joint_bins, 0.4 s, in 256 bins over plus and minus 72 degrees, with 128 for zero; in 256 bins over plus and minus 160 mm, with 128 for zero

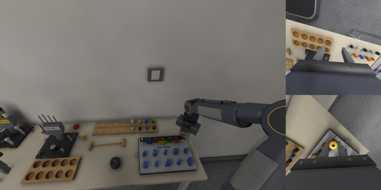R joints 14 20 11 106 -29 56 -121, 429 -279 71, 0 0 -100, -72 -69 0, 27. L joints 55 4 8 94 -15 68 -34, 286 533 152, 0 0 -100, -15 99 0, 57. Torso joints 410. Base. Camera 58 -8 658, 79 -8 -60, -9 -100 0

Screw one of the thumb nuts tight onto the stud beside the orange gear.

119 127 117 128 132 126 187 0 128 128 128 128 128 128 128 132 128 128 128 128
